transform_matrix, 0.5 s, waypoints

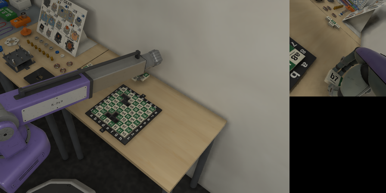R 771 -109 845, 0 3 -100, 19 98 3, 25, tips 15 27 122, 24 67 123, 6 66 123, -8 28 69, -16 30 59. Base. Camera -172 -684 1907, 59 32 -74, 50 -87 2
matrix: -0.983 0.186 0.004 0.771 0.186 0.982 0.031 -0.109 0.002 0.031 -1.000 0.845; gripper: 0.025; thumb: 0.015 0.027 0.122; index: 0.024 0.067 0.123; middle: 0.006 0.066 0.123; ring: -0.008 0.028 0.069; little: -0.016 0.030 0.059
base: 0.000 0.000 0.000

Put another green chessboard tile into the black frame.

matrix: -0.618 0.786 0.024 0.710 0.786 0.618 0.018 -0.113 -0.001 0.030 -1.000 0.854; gripper: 0.010; thumb: 0.016 0.040 0.118; index: 0.023 0.061 0.122; middle: 0.006 0.059 0.121; ring: -0.008 0.028 0.063; little: -0.017 0.031 0.057
